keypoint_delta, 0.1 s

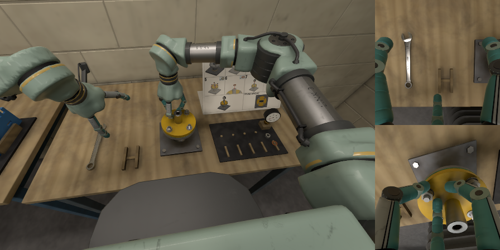R -60 438 416, 0 100 0, 80 0 -60, 28, tips 0 -23 147, 19 11 147, -19 11 147. L -275 358 342, -7 88 47, 80 -24 55, 142, tips 0 82 147, 71 -41 147, -71 -41 147. Base. Head -8 52. Camera 1387, 0 79 62, 100 0 0

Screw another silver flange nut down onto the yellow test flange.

R488500496501501494497501504t500501500i499500500m500499500 L502500500495501498503498503t500500500i500500500m501500500 B500500500
